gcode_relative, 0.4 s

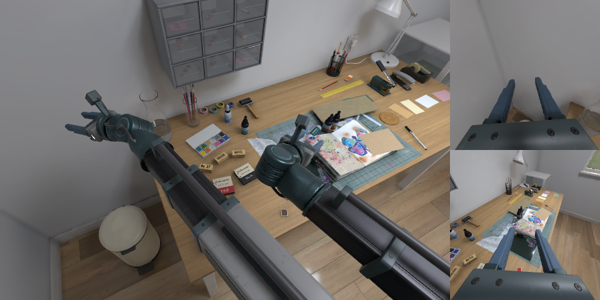R 526 246 349, 83 -33 -44, -36 -93 1, 44. L 352 873 386, 13 95 -29, 99 -14 -1, 44. Camera 38 325 845, 59 21 -78, 33 -94 -1

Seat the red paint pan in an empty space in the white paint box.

T1 G91 G1 X0.1 Y-0.4 Z-39.7
T2 G91 G1 X0.0 Y0.0 Z-40.3 A0.2 B0.0 C0.0 S44.0
